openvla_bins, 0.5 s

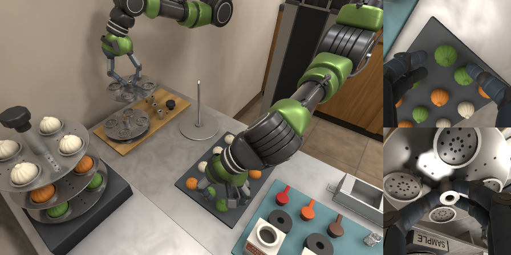R -202 -149 722, 18 85 50, 97 -24 7, 12, tips 0 -15 144, 12 15 146, -12 15 146. L 78 175 554, 3 72 70, -100 -3 8, 47, tips 0 32 145, 12 -32 146, -12 -32 146. Base. Camera 575, -3 -72 -70

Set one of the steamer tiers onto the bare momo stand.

212 112 101 129 126 125 0 128 128 128 128 128 128 128 128 128 128 128 128 128 128 128 95 128 128 128 128 128 128 128 128 128 128 128 128
